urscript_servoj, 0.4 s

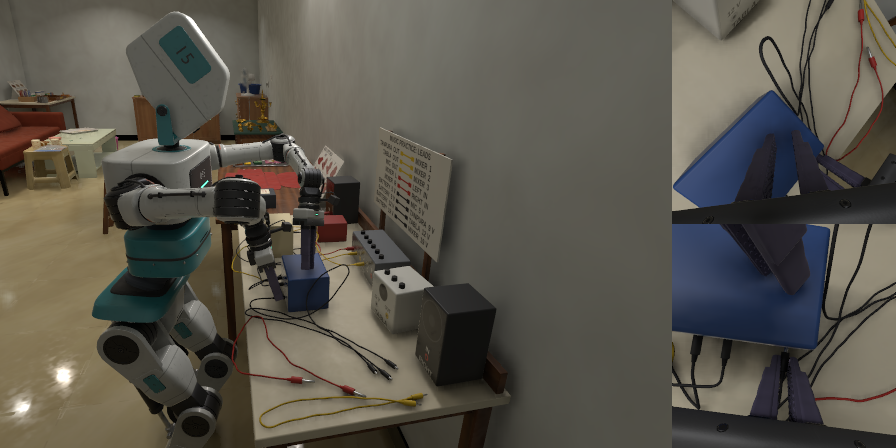R joints 105 28 -120 130 69 -65 95, 366 -90 52, 26 5 -96, 21 -98 0, 11. L joints 97 19 -99 93 104 -63 49, 450 -51 130, 0 -37 -93, -38 -86 35, 22. Torso joints 324. Base. Camera 487 -1160 696, 4 93 -36, 100 -2 4
servoj([1.8320, 0.4955, -2.0920, 2.2707, 1.1997, -1.1310, 1.6503]) # right
rq_move(234) # right
servoj([1.6922, 0.3324, -1.7224, 1.6221, 1.8097, -1.0939, 0.8471]) # left
rq_move(210) # left
set_torso([0.324])
set_base([0.000, 0.000, 0.0000])

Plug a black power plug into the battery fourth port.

servoj([1.8211, 0.4968, -2.0977, 2.2530, 1.1458, -1.1216, 1.6583]) # right
rq_move(244) # right
servoj([1.6687, 0.3302, -1.7345, 1.6188, 1.7999, -1.0757, 0.8413]) # left
rq_move(209) # left
set_torso([0.323])
set_base([0.000, 0.000, -0.0001])
